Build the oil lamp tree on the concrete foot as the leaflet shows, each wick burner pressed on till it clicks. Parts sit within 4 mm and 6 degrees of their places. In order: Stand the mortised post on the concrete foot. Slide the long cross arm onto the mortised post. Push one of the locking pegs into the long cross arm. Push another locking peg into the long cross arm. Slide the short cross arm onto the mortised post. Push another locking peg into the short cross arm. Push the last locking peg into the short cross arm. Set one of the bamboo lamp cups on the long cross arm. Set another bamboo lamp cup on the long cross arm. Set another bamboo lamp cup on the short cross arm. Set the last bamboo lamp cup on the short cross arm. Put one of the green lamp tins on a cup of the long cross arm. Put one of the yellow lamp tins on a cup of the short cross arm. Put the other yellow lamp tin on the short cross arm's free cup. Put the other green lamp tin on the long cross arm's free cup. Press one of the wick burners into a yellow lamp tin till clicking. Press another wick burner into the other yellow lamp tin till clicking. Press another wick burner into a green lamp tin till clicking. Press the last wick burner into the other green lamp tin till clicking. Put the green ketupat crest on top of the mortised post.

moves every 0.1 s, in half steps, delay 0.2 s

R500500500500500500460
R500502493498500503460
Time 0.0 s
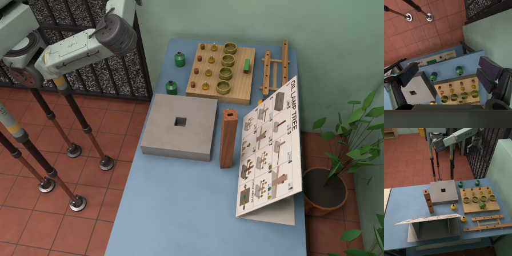C555 R433687524500600500543500590120e443646437

R497504482498502508460
R494510466497504517460
R490512450496504526460
R485510440497504533460
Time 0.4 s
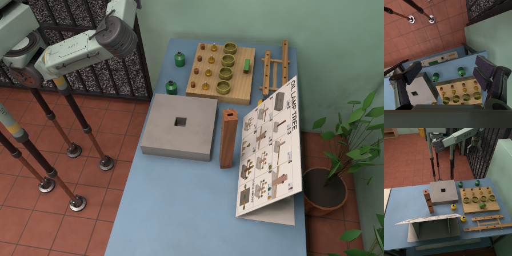C555 R433688522496600499544503590106e443647436

R480508437497506536500
R476502435498506538500e495530439
R472496437500504539500e485512435
R469488439503504539500e485518440
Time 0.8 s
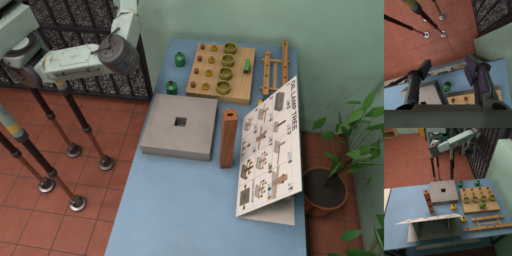C555 R430690510475597497545514588075e445655425

R467484446503502539500e489534444
R468478448505502538500
R467472450508500537500
R465464449510500538500
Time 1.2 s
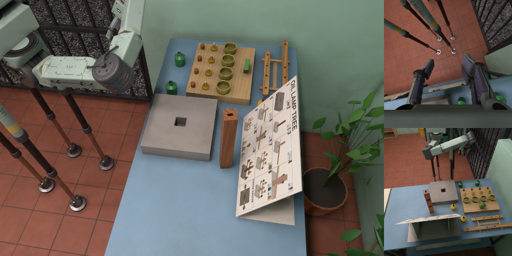C555 R423687496445584500541526587062e442660411

R469460451511498537500
R470456452512498538500
R469450451515496537500e481540461
R469446451516494535500e479532462
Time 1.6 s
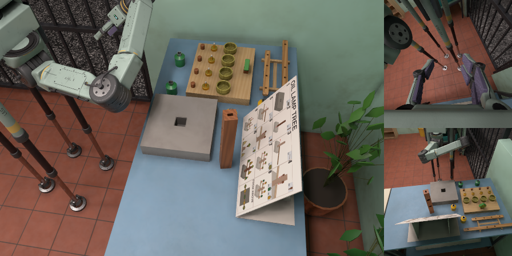C555 R416680486427568506534529589062e439670401

R470442449519492535500
R472438446519490535500
R474436445518488532500
R473432440520486528500e489544487
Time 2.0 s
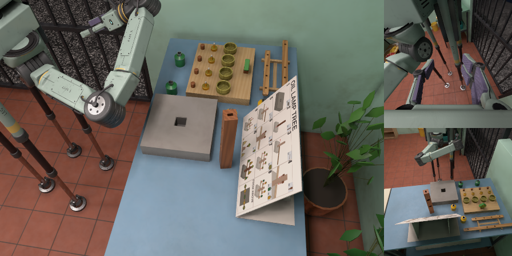C555 R409667474410542510522524595062e434678392

R475430436521484527500e490536489
R476430430522480525500e490526489
R478430424524476522500e492516493
R478434419523472516500e498514499
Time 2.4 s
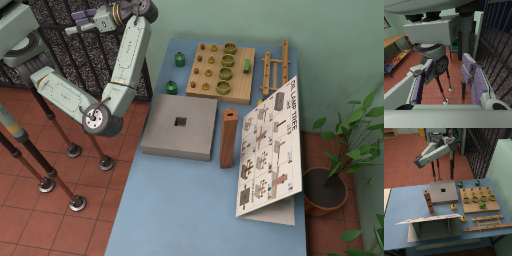C555 R403652460402521505507511599062e431686388

R480434413521470512500e514530523
R483440408520468505500e531544546
R487448404519466500500e539538560
R488456400520466493500e539526563
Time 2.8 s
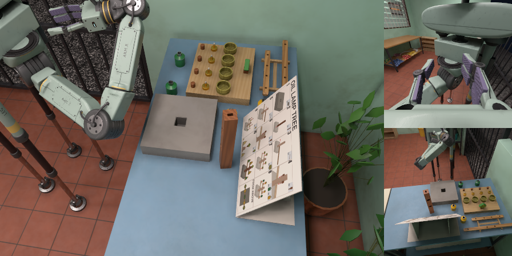C555 R399637441401512488487494599062e431691388

R491464397522468487500e541512568
R496474397522472483500e540500570
R500482395521476480500e536488568
R502492392522478478500e532480563
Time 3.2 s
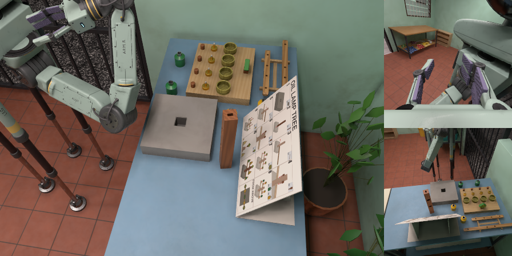C555 R396628419408523469464480591062e439696401

R503502393524480479500e529472561
R507512390527482479500e525466557
R509522391527486479500e521458554
R511532392528486480500e518452552
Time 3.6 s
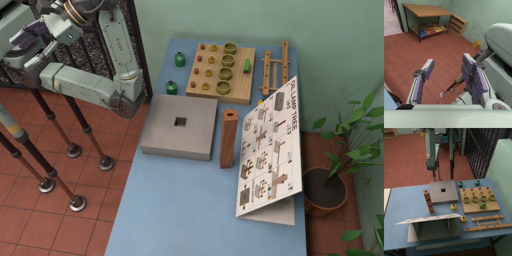C555 R397628395418544462448472581062e445692414

R513538396528486480500e515444553
R514544402528486480500e509438543
R518552404527486479500e504428537
R520556407527486479500e498418531
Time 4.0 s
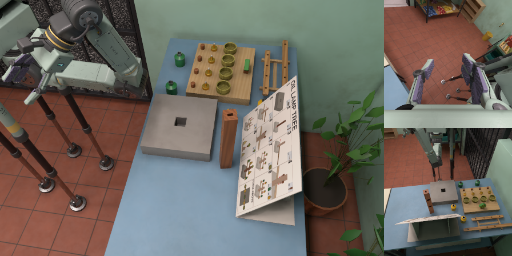C555 R399634375428561467438465570062e449681424

R524560412528486477500e490412524
R528562419526484476500e483406513
R530560427524484475500e478420494
R533556433524484472500e475442471
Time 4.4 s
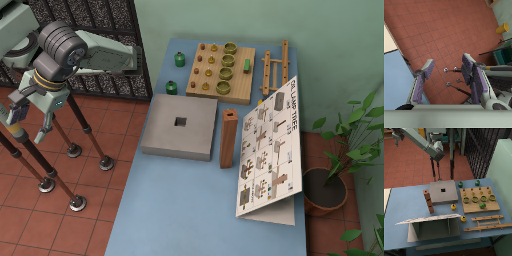C555 R404648352444580478425462554062e448665429

R532554438520484470500
R534548443518484469500
R535540449517484468500
R537530454515484467500
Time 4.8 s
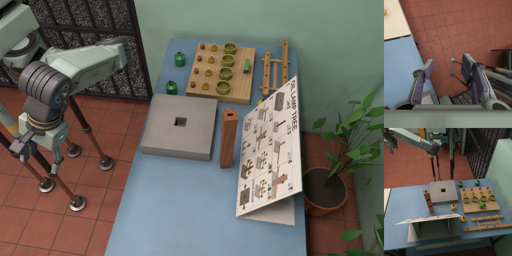C555 R411661338464593488413471539062e443652423

R538522460513486466500
R534512467511488469500
R527504474507490476500
R517498482504492481500
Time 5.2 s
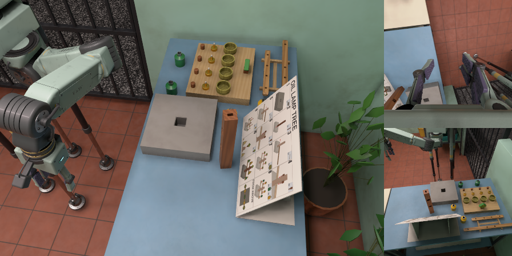C555 R419667328488599497404489527062e436645413

R511498490501496487500
R506498494500498493500
hold
hold
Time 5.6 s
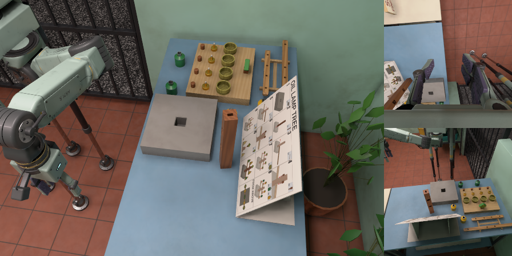C555 R422667325500600500402500522062e432641408

hold
B502502502
B507507506
B514514511
B522521516
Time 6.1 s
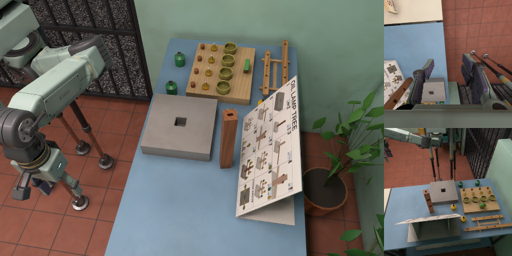C555 R423667325500600500402500521062e432640408

B528527522
B533532526
B536536529
B539539531
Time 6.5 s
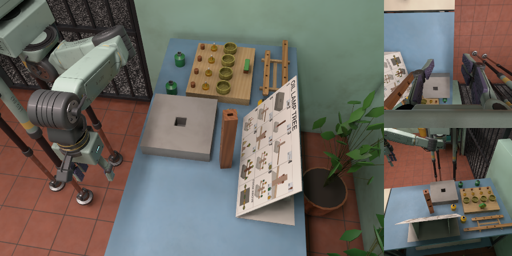C555 R441667334500600500401500517062e446640418

B541541533
B541541533
B540541533
B538538531
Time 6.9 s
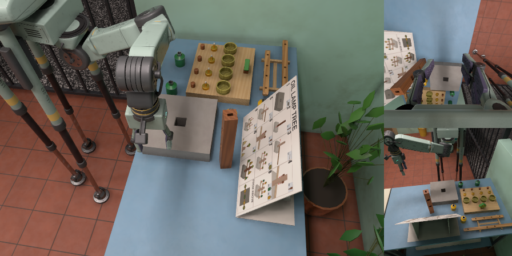C555 R480667359500600500400500506062e472640439

B534533527
B529529523
B524524519
B518518515
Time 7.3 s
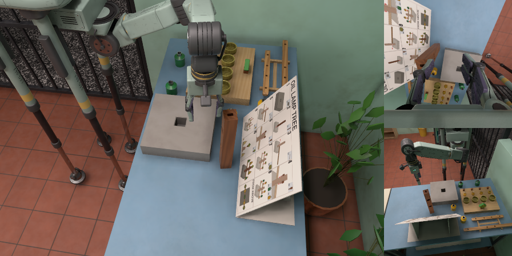C555 R511667383500600500400500497062e497640463

B511511509
hold
hold
hold
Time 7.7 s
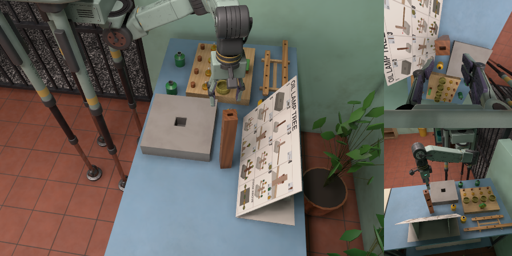C555 R523667394500600500400500493062e508640476

hold
hold
hold
hold
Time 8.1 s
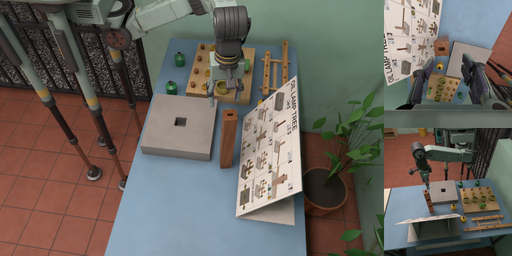C555 R522667393500600500400500494062e508640476

R505496496
R510494492
R516504481
R524518475500498500500
R518528481
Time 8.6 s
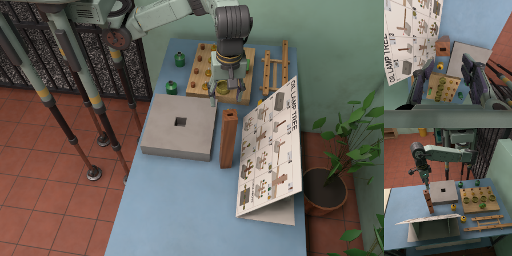C555 R523666393500600500400500493062e508640474

R509530489
R502522497
R502516501
hold
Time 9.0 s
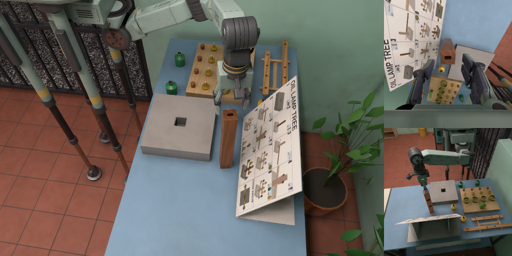C555 R527671388500600500400500493062e508643471

hold
hold
hold
hold
hold
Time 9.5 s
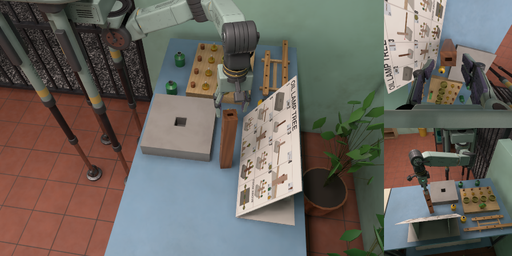C555 R527673389500600500400500493062e509644471

hold
R498510499
R499524497
R501540498
R500552500
R500550500
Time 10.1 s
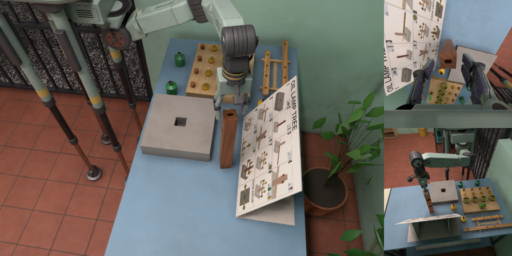C555 R527677388500600500400500493062e509645472

R500542500
R500530500
R500518500
R500508500
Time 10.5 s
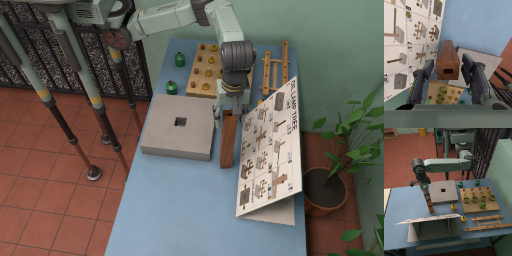C555 R527687388500600500400500493062e512649474

hold
hold
R500500500500500500469
hold
hold
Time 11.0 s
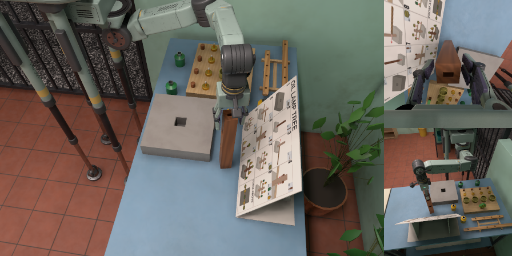C555 R527689388500600500400500493062e512651474

hold
hold
hold
hold
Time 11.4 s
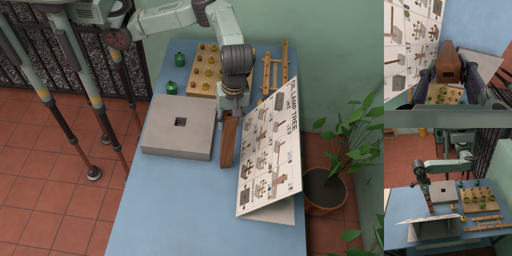C555 R527689388500600500400500493040e512651474

hold
hold
hold
hold
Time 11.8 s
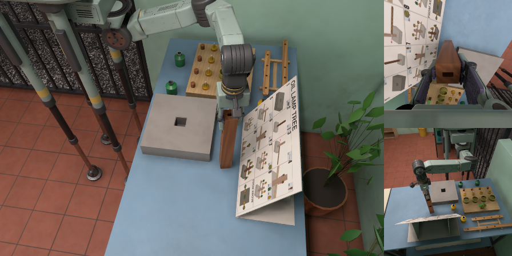C555 R527689388500600500400500493040e512651474

hold
R500488500500498500500
R499474502500494500500
R498454503500484500500
R498440508500474500500
R495432516500466500500
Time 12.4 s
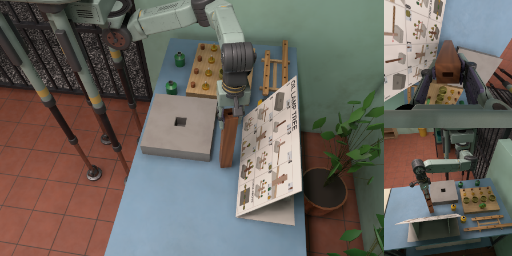C555 R527686388500600500400500490040e512649474

R494436526501464498500
R490448541499464497500
R486460555500464500500
R473470561500462500500
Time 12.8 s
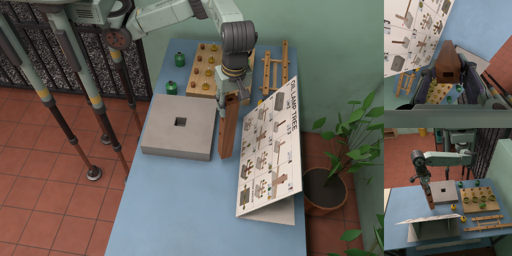C555 R526675391500600500404500471040e509642475

R461478558500462500500
R452484553502464501500
R448486548501464503500
R445486542500464500500e499498541
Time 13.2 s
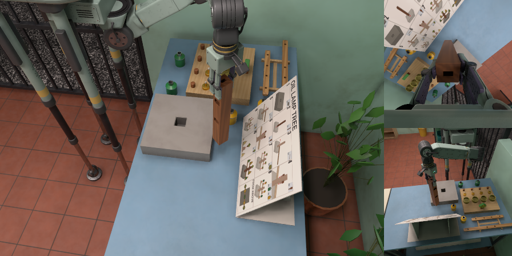C555 R520666404501600500418501442040e507636488

R440486541500462500500e500504535
R440488539501462503500e497498533
R438488538501462503500e497502528
R436490537500464500500e494498529
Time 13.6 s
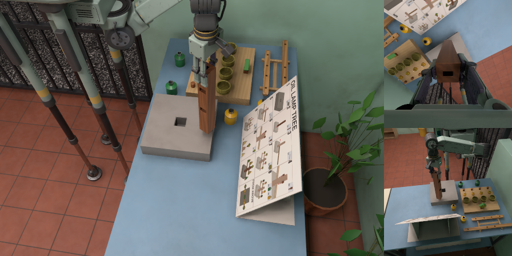C555 R508664414501600500438500422040e506634499

R436496537500464500500e488488532
R439504536502464501500e495498527
R443512533502464501500e500506523
R461522523501470503500
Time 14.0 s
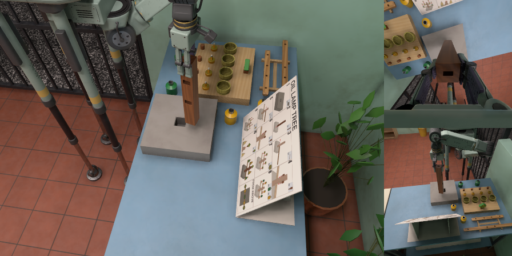C555 R494662422501600499462500408040e504633506

R478526513499478502500
R490526506500488500500
R497518501
R501508498
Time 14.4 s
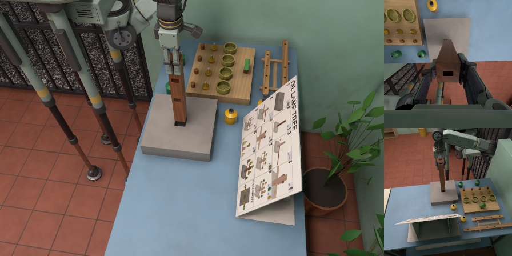C555 R486666427500600500482500402040e503634511

hold
hold
hold
hold
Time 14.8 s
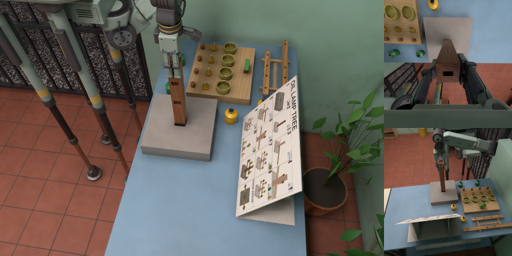C555 R485670427500600500485500401040e504634512

R500508500
R500518500501500503500
R500522500
R500524500
R499530502
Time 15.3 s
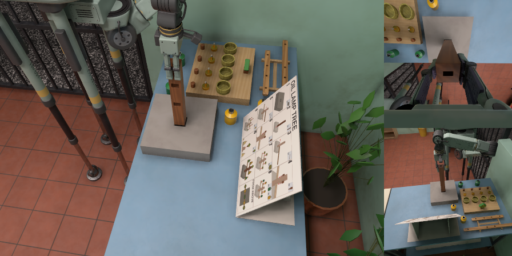C555 R485672427499600500485500401040e504635512

R499538502
R500538500
R500534500
R500528500e509516501
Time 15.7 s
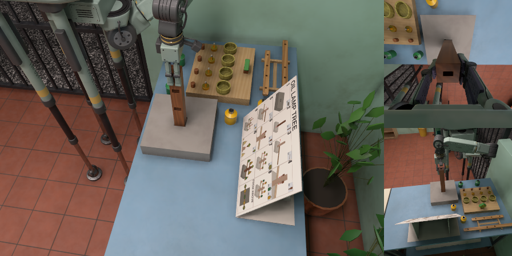C555 R485680427499600500485500401040e505638513

R500518500
R498508499
hold
R500500500
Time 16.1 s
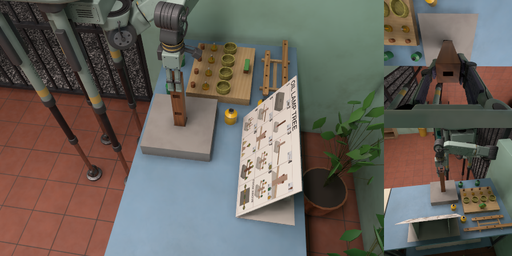C555 R485685427499600500485500401040e507641513

hold
hold
hold
R500502500500500500512
hold
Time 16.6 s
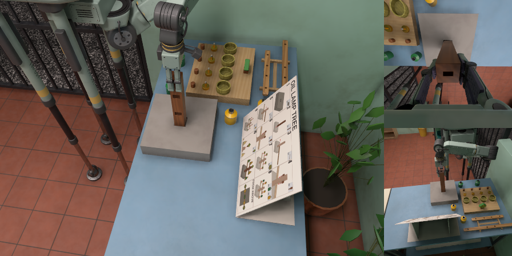C555 R485685427499600500485500401040e507641513

hold
hold
hold
hold
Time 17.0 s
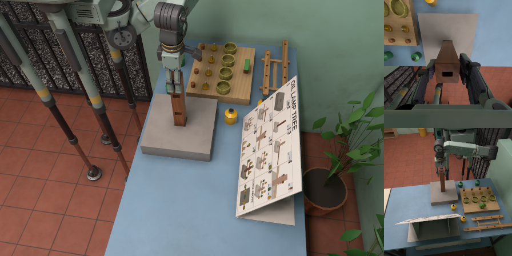C555 R485686427499600500485500401052e507641513

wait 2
R500484500
R500468500
R500452500
R502440501
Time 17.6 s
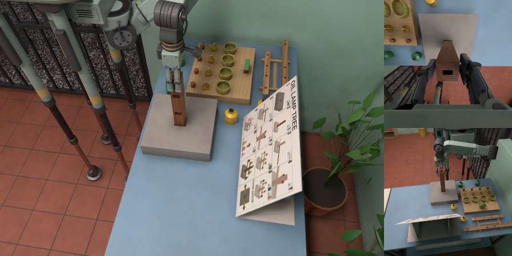C555 R485683427499600500485500401052e507640513

R511440504500496500500
R526452511500488500492
R554476523500482500500
R579500535500476500500e499518537
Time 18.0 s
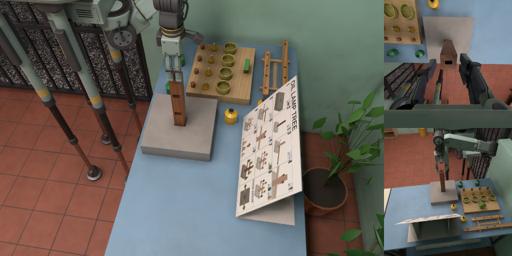C555 R487671428499600500487500401052e504636513

R594516542500472500500e500526542
R599526545501470498500e498526543
R596532546501470498500
R592534548501470498500
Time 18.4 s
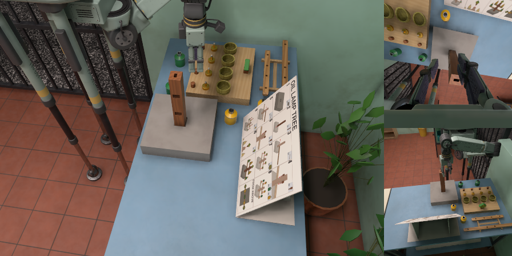C555 R504672436499600500506500400044e503638520

R590538552501472498500
R587538554501472498500
R586540558501470498500
R584542562501470498500
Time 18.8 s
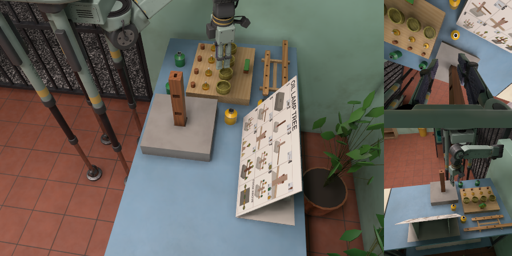C555 R524679447499600500528500404044e502644529

R580542562501472498500
R579542563498470499500
R575542566499470497500
R574542567501472498500e499528521
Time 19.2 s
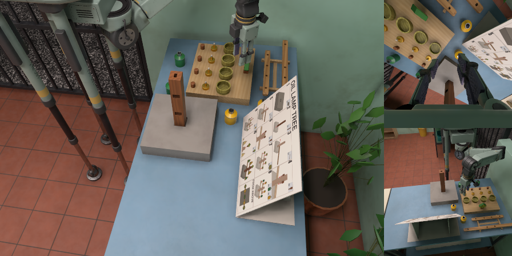C555 R541687459499600500547501412044e501649536

R576544568501472498500
R574546567501470498500
R572546571501470498500
R569544571501470498500
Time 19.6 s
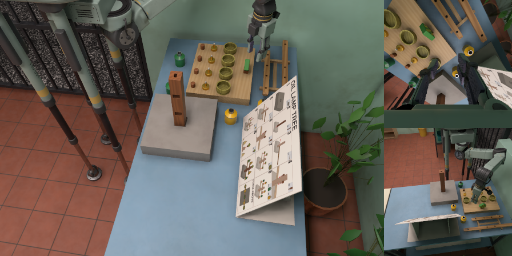C555 R559698476499600500567501426044e500655541

R572544571501470498500
R572544571501472498500
R571546568501472498500
R571546568501470498500
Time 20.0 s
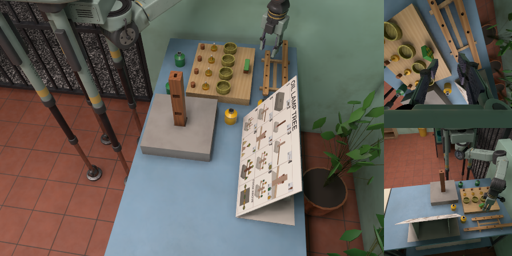C555 R575708492499600500582501443044e501660542

R569548567501470498500
R568550566501472498500
R565556562499472497500
R563560558502472497500
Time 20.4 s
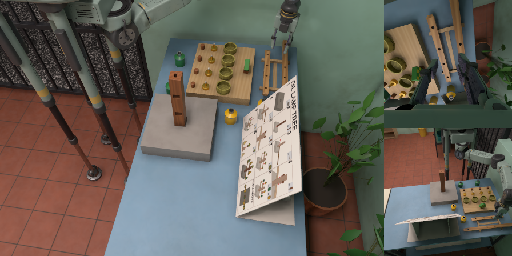C555 R590719507498600500593502463044e505666538

R545558541501478498500
R527552521501484498500
R514538508
R505524499
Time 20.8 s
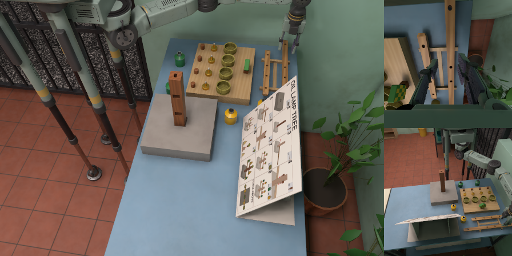C555 R601731519498600500598502481044e512673529

R501510498
R500504500
hold
hold
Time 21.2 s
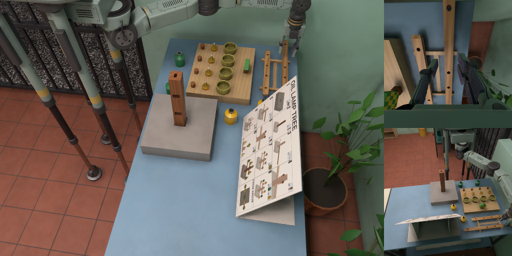C555 R602736519499600500599501483044e512676528

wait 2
R503514499499498497500
R503530499
R503546499
R501550498
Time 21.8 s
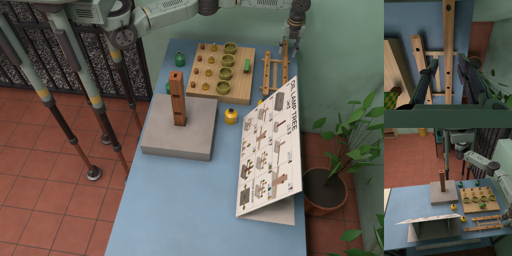C555 R602737519500600500599500483044e512677528

R500540500
R500526500
hold
R500502500
